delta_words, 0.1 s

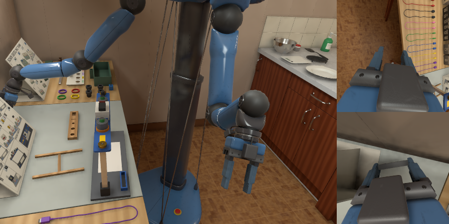R -767 736 1085, -39 87 -31, -62 0 79, 79. L 222 500 475, -16 81 -56, -98 -18 3, 51. Base. Camera 813, 4 52 85, 100 -8 0

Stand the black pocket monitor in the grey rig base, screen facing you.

R right 32 up 13 away 17 tipnear 1 cw 1 tipright 1 close 10 L right 1 B500500500
